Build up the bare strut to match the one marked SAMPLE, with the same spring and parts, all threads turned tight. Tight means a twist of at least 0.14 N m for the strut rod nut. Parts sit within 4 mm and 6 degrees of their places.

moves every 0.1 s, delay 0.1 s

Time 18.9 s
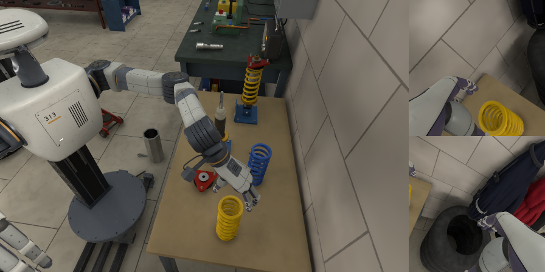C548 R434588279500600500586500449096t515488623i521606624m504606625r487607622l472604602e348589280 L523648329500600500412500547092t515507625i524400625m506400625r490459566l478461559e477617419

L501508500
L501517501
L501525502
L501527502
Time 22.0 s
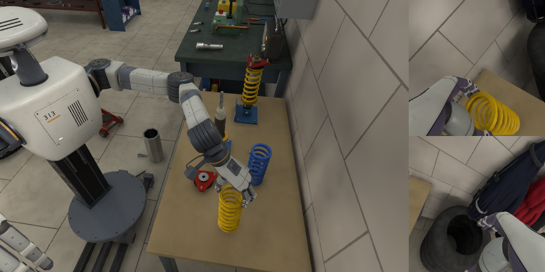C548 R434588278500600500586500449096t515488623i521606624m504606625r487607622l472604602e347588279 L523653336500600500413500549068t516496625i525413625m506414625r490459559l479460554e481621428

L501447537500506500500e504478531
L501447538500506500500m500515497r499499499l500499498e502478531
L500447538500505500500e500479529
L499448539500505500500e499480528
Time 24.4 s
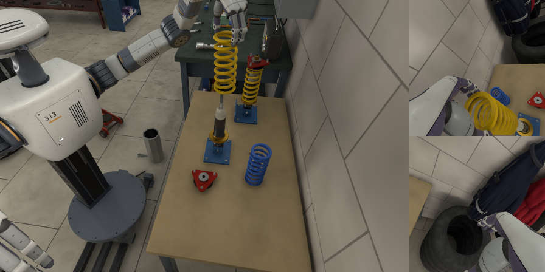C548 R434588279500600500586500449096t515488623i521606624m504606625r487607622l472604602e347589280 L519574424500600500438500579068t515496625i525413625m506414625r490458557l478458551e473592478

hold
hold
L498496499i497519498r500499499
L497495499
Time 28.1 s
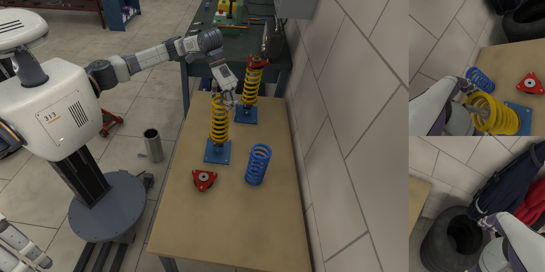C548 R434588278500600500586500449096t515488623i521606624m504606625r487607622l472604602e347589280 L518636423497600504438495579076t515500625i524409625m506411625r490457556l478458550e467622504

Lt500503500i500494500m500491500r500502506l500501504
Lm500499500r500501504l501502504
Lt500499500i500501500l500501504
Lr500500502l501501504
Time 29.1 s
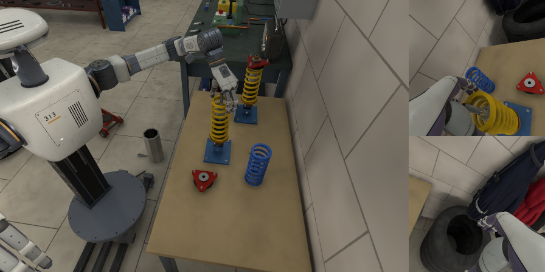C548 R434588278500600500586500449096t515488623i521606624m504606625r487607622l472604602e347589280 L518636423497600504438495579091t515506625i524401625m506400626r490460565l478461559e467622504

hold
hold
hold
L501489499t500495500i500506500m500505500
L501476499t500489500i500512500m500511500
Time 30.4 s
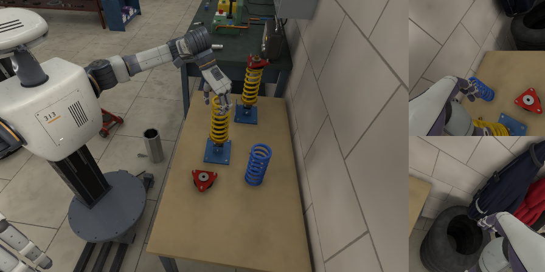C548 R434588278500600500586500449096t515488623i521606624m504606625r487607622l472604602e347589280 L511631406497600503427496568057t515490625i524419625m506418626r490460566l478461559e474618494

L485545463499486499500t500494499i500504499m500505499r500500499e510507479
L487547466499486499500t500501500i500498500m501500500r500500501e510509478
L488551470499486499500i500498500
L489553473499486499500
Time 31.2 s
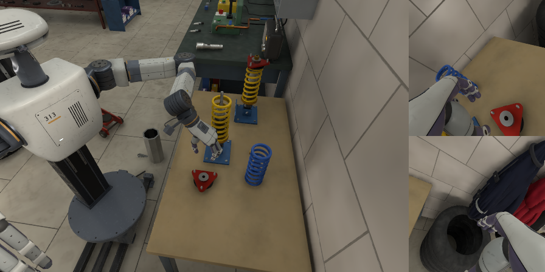C548 R434588278500600500586500449096t515488623i521606624m504606625r487607622l472604602e348589280 L502669383499600500407499537053t515487624i524419625m507419625r490460566l479461559e481628477

L498542495500490499500e501517488
L499530498499493500500e500512493
L499516499
L500507500
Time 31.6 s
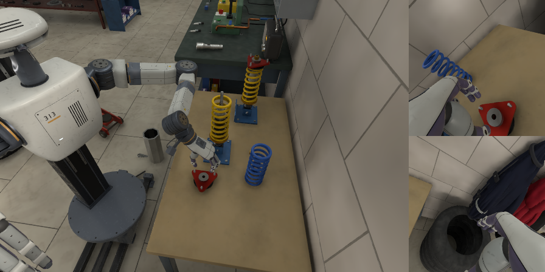C548 R434588278500600500586500449096t515488623i521606624m504606625r487607622l472604602e347589280 L502684381500600500403500525053t515487624i524419625m507419625r490460566l479461559e482635472

hold
hold
hold
L500508500
L500517501
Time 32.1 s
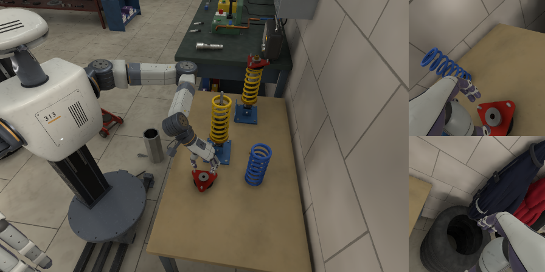C548 R434588279500600500586500449096t515488623i521606624m504606625r487607622l472604602e347589280 L502685381500600500403500525053t515487624i524419625m507419625r490460566l479461559e482636471

L499525501
L500526501
L500524500
L500520500
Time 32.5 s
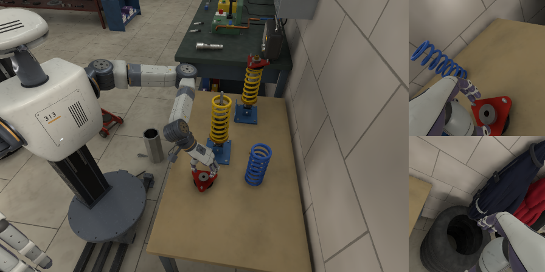C548 R434588279500600500586500449096t515488623i521606624m504606625r487607622l472604602e347589280 L502694382500600500403500525053t515487624i524419625m507419625r490460566l479461559e481640472

L500517500
L500514500
L500509500
Le501497499
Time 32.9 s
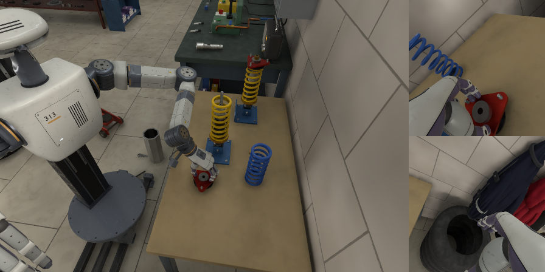C548 R434588279500600500586500449096t515488623i521606624m504606625r487607622l472604602e347589280 L501700381500600500403500525053t515487624i524419625m507419625r490460566l479461559e481643471

hold
hold
hold
Lt500495500i500505500m500505500
hold
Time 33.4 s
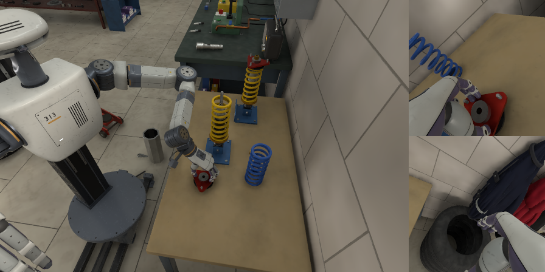C548 R434588278500600500586500449096t515488623i521606624m504606625r487607622l472604602e348589280 L501701381500600500403500525053t515487624i524419625m507419625r490460566l479461559e481643471

Lt500495500i500505500m500505500
Lt500496500i500505500m500505500
Lt500496500i500505500m500505500
Lt500496500i500505500m500505500
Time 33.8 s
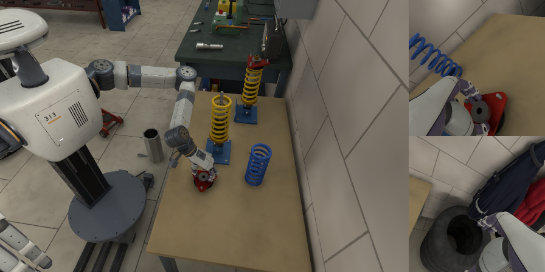C548 R434588278500600500586500449096t515488623i521606624m504606625r487607622l472604602e348589280 L502701381500600500403500525040t515481625i524426625m507426625r490460566l479461559e481643471

Lt500500499i500501500m500501500
Lt501488498i499505499m500505499r500500498l500500499
Lt502475493i499511497m499511496r500500497l500500497
Lt503468490i498516496m499515494r500500497
L500495500r500500497l501500497
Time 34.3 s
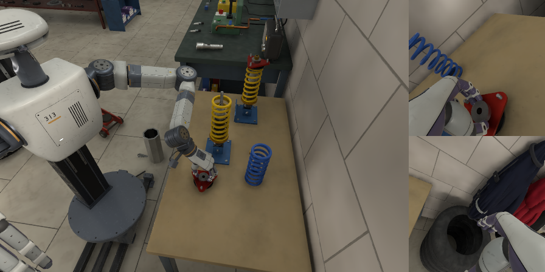C548 R434588279500600500586500449096t515488623i521606624m504606625r487607622l472604602e348589280 L502701381500600500403500525035t515478624i524428625m506428625r490460565l479461558e481643471

L500485500t503469490i498517496m500516495r500500497
L500469501500501499500r500500497l501499498
L500454501500503499500r500500497l500499498
L500442502500506500500
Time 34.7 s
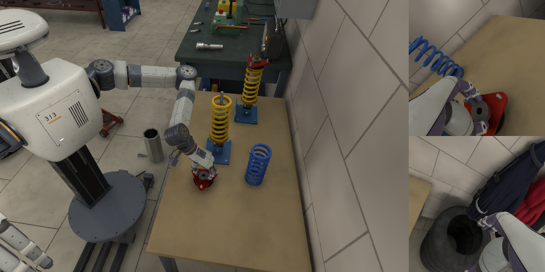C548 R434588278500600500586500449096t515488623i521606624m504606625r487607622l472604602e348589280 L501696382500600500403500525034t515478624i524429625m506429625r490460561l479461555e481641472

L499437503500508500500t503468489r500499497l500500498e501472509
L500435505500508500500e500471511
L500435507500508500500e499471511
Re499499500 L501436509500508500500m499516494r499499499l500499499e498473511
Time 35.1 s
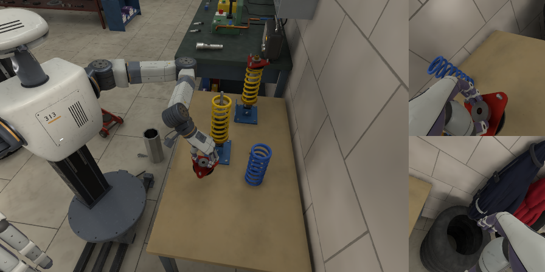C548 R434588278500600500586500449096t515488623i521606624m504606625r487607622l472604602e347589280 L501674383500600500406500533034t515478624i524429625m507429625r490459558l479460552e481631475

L501437512500509500500e496473512
L502439514500509500500
L503438517500508500500r500499499l500499499
L503439520500508500500
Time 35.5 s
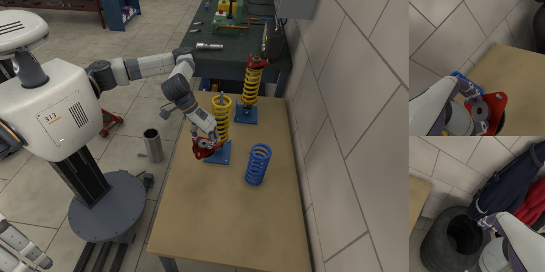C548 R434588278500600500586500449096t515488623i521606624m504606625r487607622l472604602e348590280 L502650387500600500410500544034t515478624i524429625m506429625r490459557l478459552e480622480

L503441524500508500500
L505444528500508500500
L508447532500508500500e491483517
L512451537500509500500
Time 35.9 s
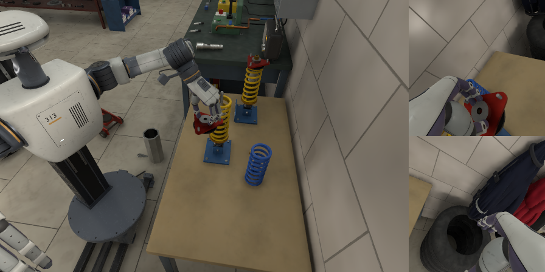C548 R434588278500600500586500449096t515488623i521606624m504606625r487607622l472604602e348589280 L503628396500600500415500553034t515478624i524429625m506429625r490458556l478458551e477615485

L515456542500509500500
L520467545500508500500
L526480545501507500500
L528492539501507500500
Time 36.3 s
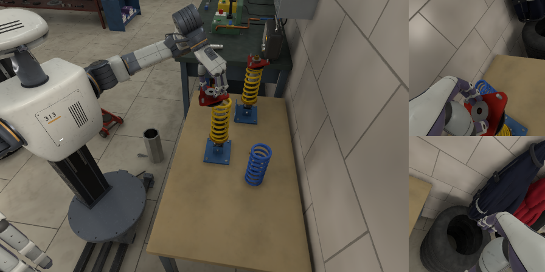C548 R434588279500600500586500449096t515488623i521606624m504606625r487607622l472604602e347589280 L509612411500600500422500563034t515478624i524429625m506429625r490458556l478458551e473611492

L524499529500506500500
L516502517
hold
hold
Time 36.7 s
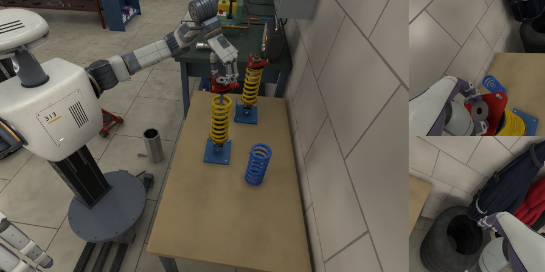C548 R434588279500600500586500449096t515488623i521606624m504606625r487607622l472604602e347589280 L518610423500600500427500568034t515478624i524429625m506429625r490458556l478458551e471613497

hold
L499499500
L500500500
L500505500500499500500
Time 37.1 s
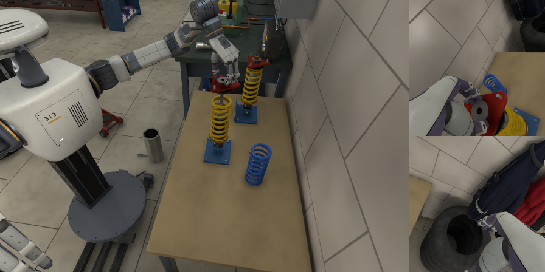C548 R434588278500600500586500449096t515488623i521606624m504606625r487607622l472604602e347589280 L518611424500600500427500568034t515478624i524429625m506429625r490458556l478458551e471614497

L500510499499497500500
L500512499
L500512500
L500514501t502469490i498517495r500499500e496503507
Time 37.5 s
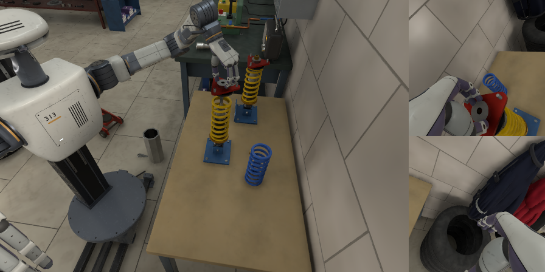C548 R434588279500600500586500449096t515488623i521606624m504606625r487607622l472604602e347589280 L518614423500600499425501567034t515478624i524429625m506429625r490458556l478458551e470615499

L499518500e494504510
L499521500
L500520500
L500516500
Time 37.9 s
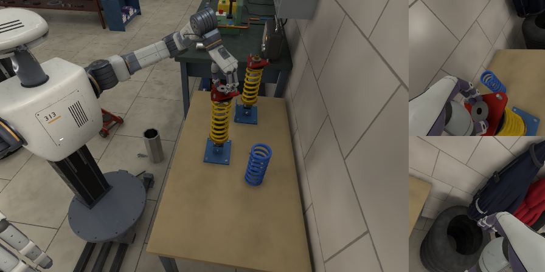C548 R434588279500600500586500449096t515488623i521606624m504606625r487607622l472604602e347589280 L518621424500600499425501566034t515478624i524429625m506429625r490457556l478458551e468617502

L500512500
L499507500
hold
hold
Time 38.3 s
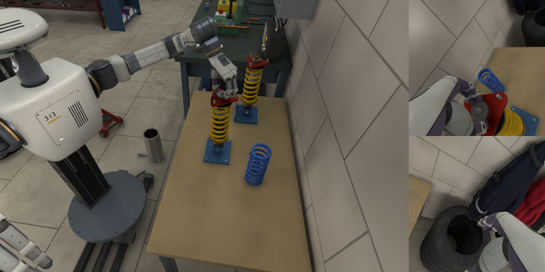C548 R434588278500600500586500449096t515488623i521606624m504606625r487607622l472604602e347589280 L518626423500600499425501566034t515478624i524429625m506429625r490457556l478458551e467619504

L500501500500500501500
hold
hold
L500502500t501484496i499508498m500508497
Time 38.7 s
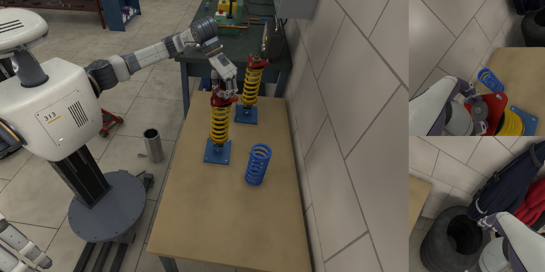C548 R434588278500600500586500449096t515488623i521606624m504606625r487607622l472604602e347589280 L518626423499600499425500566034t514478624i524429625m506428625r490457556l478458551e467619504

Lt501500500i500501500m500501500
Lt500502500i500498500m500498500
Lt500504500i500496500m500496500
Lt500508500i500491500m500492500r500501502l500501501
Li500493500m500492500r500502504l501503503
Lt501503500i500497500m500493500r500501503l501502505
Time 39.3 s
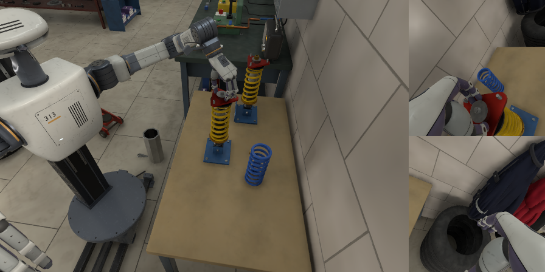C548 R434588279500600500586500449096t515488623i521606624m504606625r487607622l472604602e347589280 L518627423499600499425500566045t514483624i524424625m506424625r490457557l478459551e467619504

Lr500501506
L500496500m500499500l500500502
L500489500m500501500r500501505l500500502
L500483500m500503500r500500502
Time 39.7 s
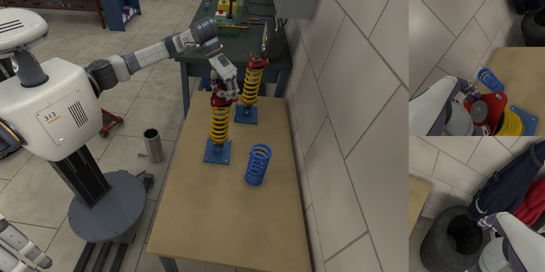C548 R434588279500600500586500449096t515488623i521606624m504606625r487607622l472604602e347589280 L518626423499600499425500566053t515486624i524420625m506417625r490459563l479461556e467619504

L500482500r500500502l500500502
L500486500
Ll501500502
hold
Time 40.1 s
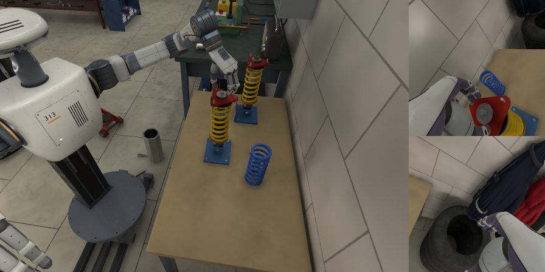C548 R434588278500600500586500449096t515488623i521606624m504606625r487607622l472604602e347589280 L518620423499600499425500566051t515486624i524420625m506420625r490460566l478461558e469617502

hold
hold
Lt500502501i499496501m500505498
Lt500510501i497488501m499518489
Lt500519500i495480499m499530471
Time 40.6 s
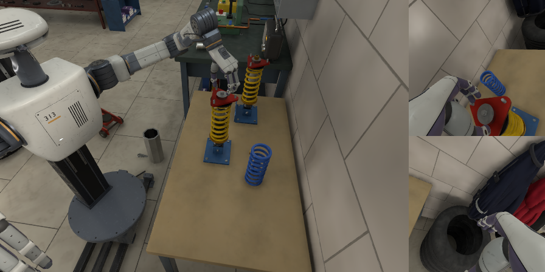C548 R434588279500600500586500449096t515488623i521606624m504606625r487607622l472604602e347589280 L518620423499600499425500566052t515488625i523417626m506424624r490460566l479461559e469617501

Lt500521498i494481498m500528459
Lt500516498i494487498m501514466
Lm501505481
Lm501501492
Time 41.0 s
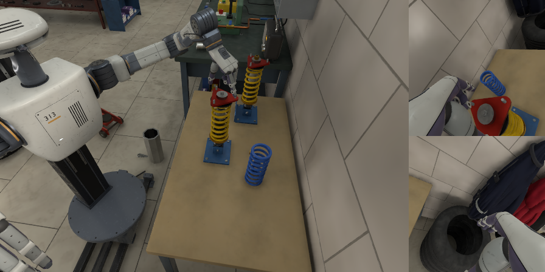C548 R434588279500600500586500449096t515488623i521606624m504606625r487607622l472604602e347589280 L518620423499600499425500566071t515511623i516395624m506455579r490460566l479461559e469617501

hold
hold
hold
L505489499t500493501i500503501
L511479497499499501500t500483501i500512501
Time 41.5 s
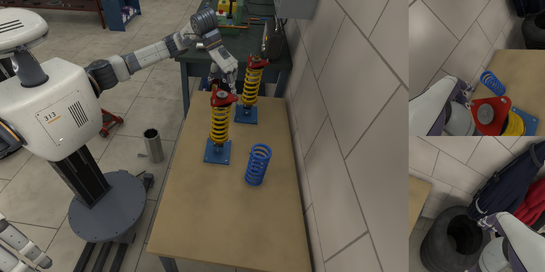C548 R434588279500600500586500449096t515488623i521606624m504606625r487607622l472604602e347589280 L518620424499600499425500566071t515512623i515396624m506456574r490460566l479461559e469617501

L525473494497498502500i500512501
L537478490496498504500t500487500i500511499
L549491488495498504500t500486500i500510499
L554505488495497504500t500485500i500512500e514494468
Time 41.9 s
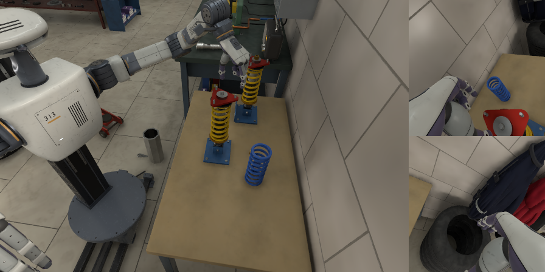C548 R434588279500600500586500449096t515488623i521606624m504606625r487607622l472604602e347589280 L529611421496600495424500565044t515493624i515412625m506456574r490460566l479461559e473613493

L554519489494496504500t500487500i500513500e512499472
L551527491494496504500t500501500i500502500e511502474
L547536492494497504500t501494499i501508499m500500499r500500498l500500499
L543541494494497504500t500499500i500504500m499500500r500500499l500500501
